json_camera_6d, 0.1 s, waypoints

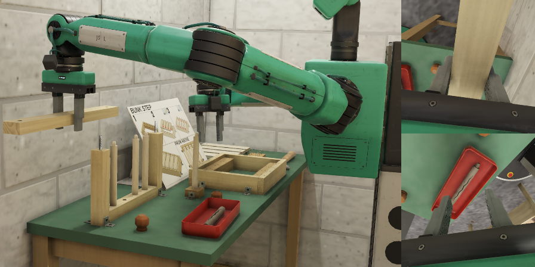R 29 11 1585, 4 100 -1, 91 -3 42, 46. L -297 -20 1246, -4 99 16, -93 -9 35, 40. Camera 475, 3 -99 -16
{"right": {"position": [0.029, 0.011, 1.585], "rotation": [-0.422, 0.021, 0.906, 0.906, -0.032, 0.422], "gripper": 0.046}, "left": {"position": [-0.297, -0.020, 1.246], "rotation": [-0.362, 0.135, -0.923, -0.932, -0.090, 0.352], "gripper": 0.040}}

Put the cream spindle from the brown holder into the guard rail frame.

{"right": {"position": [0.010, -0.033, 1.669], "rotation": [-0.819, -0.069, 0.570, 0.574, -0.112, 0.811], "gripper": 0.046}, "left": {"position": [-0.296, -0.020, 1.246], "rotation": [-0.361, 0.134, -0.923, -0.932, -0.091, 0.352], "gripper": 0.030}}
